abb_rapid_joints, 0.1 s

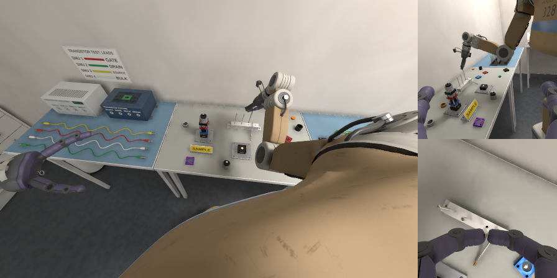R joints 24 5 38 99 2 -99 62, 437 -509 140, 40 -9 -91, -21 -98 0, 0, tips 0 -10 129, 0 7 131. L joints 58 44 -50 74 -79 58 101, 376 159 332, -23 -97 -7, -96 24 -12, 126, tips 0 75 146, 0 -74 147. Torso joints 637. Base. Camera 79 -36 646, 50 -29 -81, -50 -87 0
T_ROB_R: MoveAbsJ [23.7,5.1,37.8,99.1,1.8,-98.9,61.6], vmax, fine, tool0;
T_ROB_R: g_MoveTo 0.5;
T_ROB_R: Set_thumb [0.0,-10.0,129.4];
T_ROB_R: Set_index [0.0,7.1,130.7];
T_ROB_L: MoveAbsJ [57.7,43.9,-49.8,73.5,-79.1,58.0,100.7], vmax, fine, tool0;
T_ROB_L: g_MoveTo 126.1;
T_ROB_L: Set_thumb [0.0,74.6,146.0];
T_ROB_L: Set_index [0.0,-74.1,146.5];
Set_torso [636.5];
Set_base [0.0,0.0,0.0];

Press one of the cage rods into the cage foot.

T_ROB_R: MoveAbsJ [23.9,5.7,36.0,103.5,2.4,-103.8,63.1], vmax, fine, tool0;
T_ROB_R: g_MoveTo 0.0;
T_ROB_R: Set_thumb [0.0,1.5,121.9];
T_ROB_R: Set_index [0.0,-11.9,117.2];
T_ROB_L: MoveAbsJ [57.7,43.9,-49.8,73.6,-79.1,57.9,100.7], vmax, fine, tool0;
Set_base [0.1,0.1,0.0];
